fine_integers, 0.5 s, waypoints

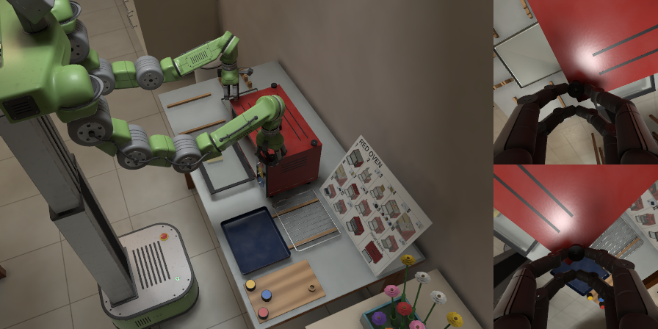R 602 -217 257, 0 0 -100, 70 -72 0, 19, tips 18 -16 146, 18 19 147, -18 6 142, -18 -6 143. L 599 162 256, 0 0 -100, -42 -91 0, 18, tips 18 17 146, 18 -17 146, -18 -6 141, -18 6 142. Base. Camera 198 -1133 1442, 21 60 -77, 93 -37 -5
60168,-21746,25718,29121,11778,-31,1908,1825,-1646,14607,1842,1862,14661,-1842,637,14235,-1842,-592,14259,59921,16215,25648,30659,-6810,-71,1848,1831,1718,14600,1842,-1730,14602,-1842,-579,14148,-1842,589,14157,0,0,0

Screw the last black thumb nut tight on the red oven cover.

60122,-21569,25797,29750,10110,-44,477,1838,-671,14226,1742,457,14163,-1842,345,14136,-1842,-302,14157,59988,16362,25792,30253,-8422,-35,478,1838,1228,14402,1742,-832,14300,-1842,-985,14353,-1842,996,14362,75,11,2
